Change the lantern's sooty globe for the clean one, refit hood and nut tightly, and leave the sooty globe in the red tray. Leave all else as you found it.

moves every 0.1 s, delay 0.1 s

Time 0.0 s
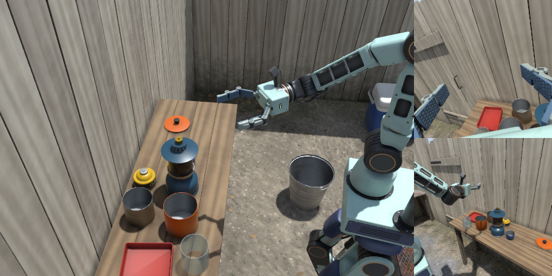C542 R514681480407508463463505593138e634618469

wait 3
Re503500504
hold
hold
Re503500505
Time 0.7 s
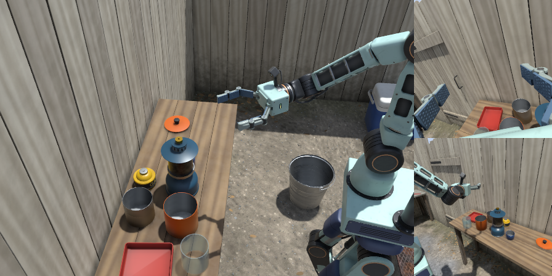C542 R514681480408508463463506593138e635618470

hold
hold
hold
hold
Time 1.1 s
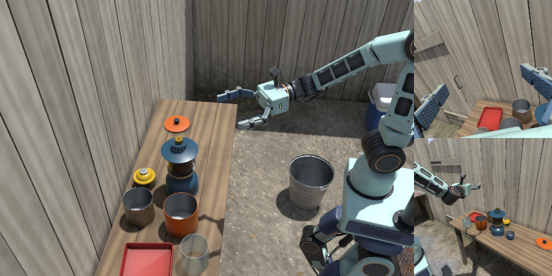C542 R514681480407507463463505593138e636618471

hold
B501500500
B510500500
B525500500
B540500500
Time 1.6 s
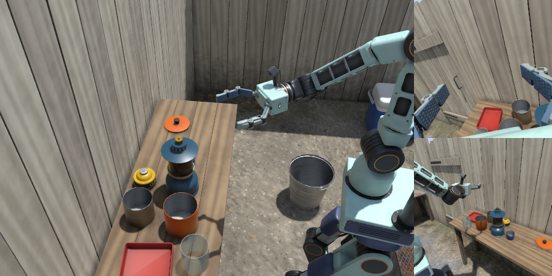C542 R512680480407507463463505593138e634618471

B551500500
B555500500
B552500500
B544500500
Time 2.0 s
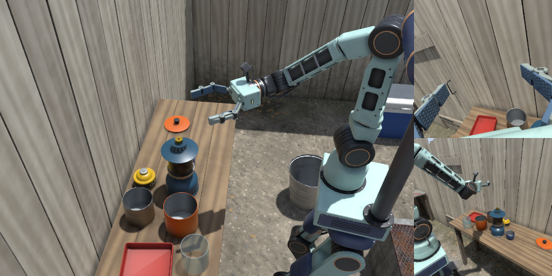C542 R490681487407508463463505593138e615618477

B530500500
B514500500
hold
hold
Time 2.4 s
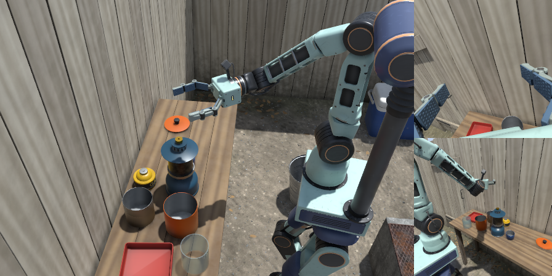C542 R479681490408508463463506593138e601618481

R499506505506499491460 B501500500
R495514511513498482460
R494519517518498476460
R495523519520498473460
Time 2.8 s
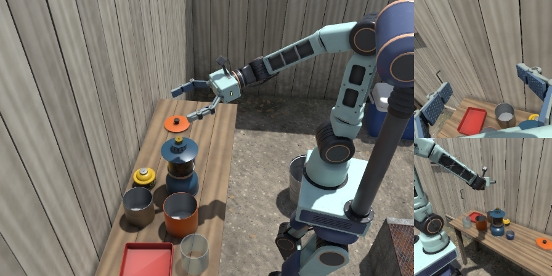C542 R478685493412528463461501592121e604618481

R495528522521497470460
R494533523521495469460
R494539523521494468469
R495546524522493465500
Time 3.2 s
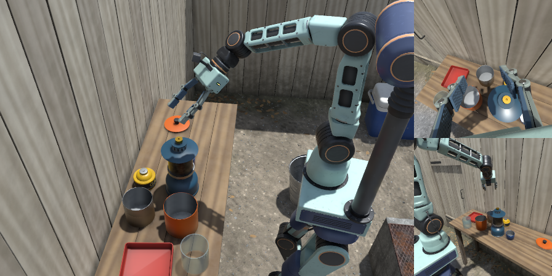C542 R476697503437573473453492588064e596618481

R496549524521492465500
R496548522518492468500
R498542518514494474500
R498534514510495479500
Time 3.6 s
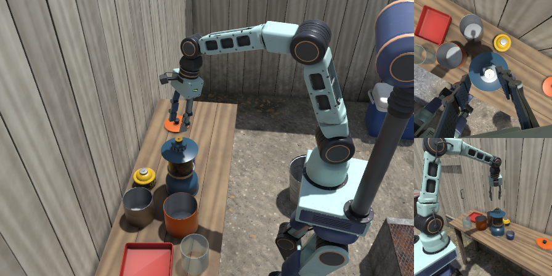C542 R474717513483598492440496580055e567624482

R499524510507496486500
R500512504503498494500
hold
hold
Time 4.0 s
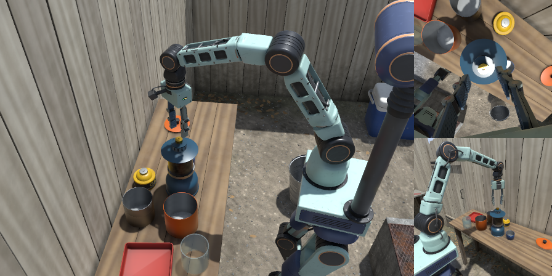C542 R474725516500600499436501577055e551632481

R499500500
R498506500500500500487
R498516500500501500500
R497522499
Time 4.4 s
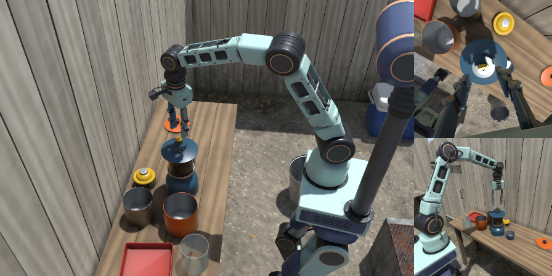C542 R473727516500600500436500577049e551632481

R498522500
R499518500
R500514500
R500510500
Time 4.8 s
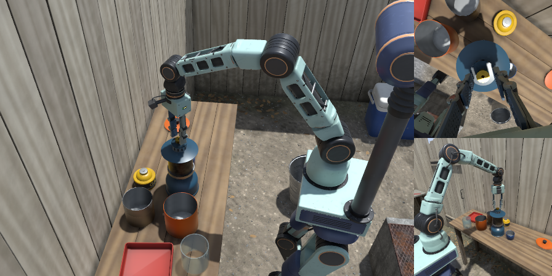C542 R473736516500600499437500577042e548634481

hold
hold
R501499500500500500476
hold
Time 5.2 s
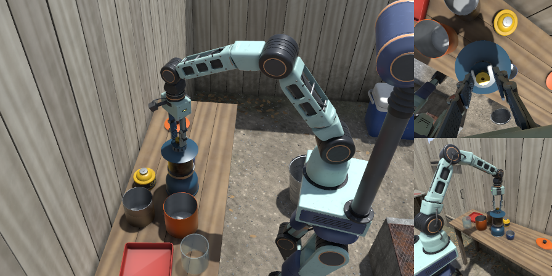C542 R473737516500600499437500577042e547634481

R500500500
hold
hold
hold
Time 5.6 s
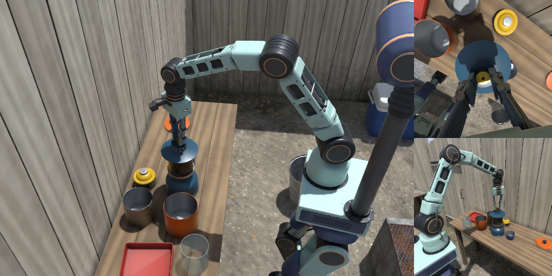C542 R473737516500600499437500577026e547634481

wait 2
R499503500
R499505500
R499505500500495500500
R499505500500488500500
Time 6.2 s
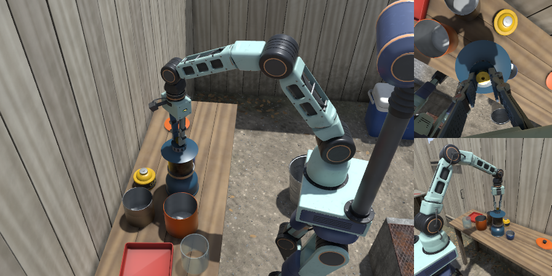C542 R473737516500600499437500577026e547634481

R500505500500480500500
R500505500500476500500
R499505500500480500500
R499505500500486500500
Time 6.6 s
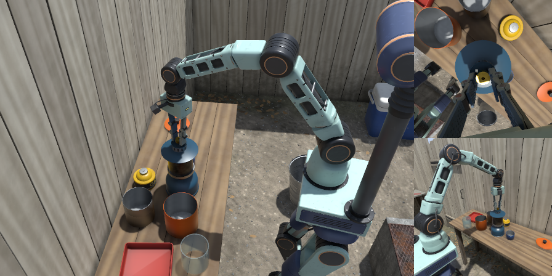C542 R473737516500600500420500560026e547634483

R499505500500489500500
R499505500500489500500
R499505500500489500500
R499505500500490500500
